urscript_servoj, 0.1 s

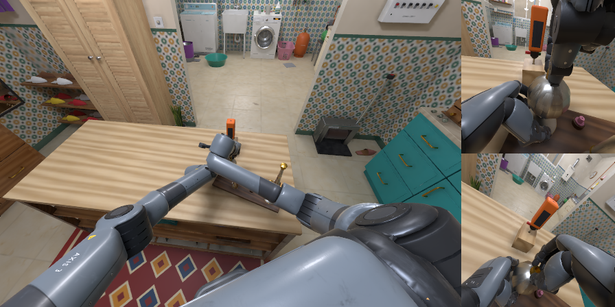R joints 20 24 -36 95 -5 -91 82, 580 -204 139, 0 1 -100, 72 -70 0, 11, tips 16 32 123, 25 61 125, 6 59 124, -14 43 56. L joints 55 -3 -79 35 94 -13 24, 583 -197 28, -24 -64 -73, -95 29 6, 25, tips 20 -18 124, 26 -75 125, 6 -44 70, -13 -41 62. Torso joints 783. Base. Camera 117 -26 739, 61 -24 -75, -37 -93 0
servoj([0.3476, 0.4163, -0.6212, 1.6542, -0.0932, -1.5952, 1.4358]) # right
rq_move(225) # right
set_thumb([0.016, 0.032, 0.123]) # right
set_index([0.025, 0.061, 0.125]) # right
set_middle([0.006, 0.059, 0.124]) # right
set_ring([-0.014, 0.043, 0.056]) # right
servoj([0.9599, -0.0505, -1.3750, 0.6109, 1.6478, -0.2231, 0.4218]) # left
rq_move(188) # left
set_thumb([0.020, -0.018, 0.124]) # left
set_index([0.026, -0.075, 0.125]) # left
set_middle([0.006, -0.044, 0.070]) # left
set_ring([-0.013, -0.041, 0.062]) # left
set_torso([0.783])
set_base([0.000, 0.000, 0.0000])

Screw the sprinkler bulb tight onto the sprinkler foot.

servoj([0.3434, 0.4401, -0.6244, 1.6602, -0.0614, -1.5420, 1.3768]) # right
rq_move(231) # right
set_thumb([0.015, 0.032, 0.123]) # right
set_index([0.025, 0.062, 0.125]) # right
set_middle([0.006, 0.060, 0.124]) # right
set_ring([-0.013, 0.042, 0.056]) # right
servoj([0.9512, -0.1460, -1.2273, 0.4378, 1.7198, -0.2998, 0.1916]) # left
rq_move(228) # left
set_thumb([0.017, -0.027, 0.122]) # left
set_index([0.025, -0.067, 0.124]) # left
set_ring([-0.013, -0.041, 0.063]) # left
set_torso([0.782])
set_base([0.000, 0.000, 0.0002])
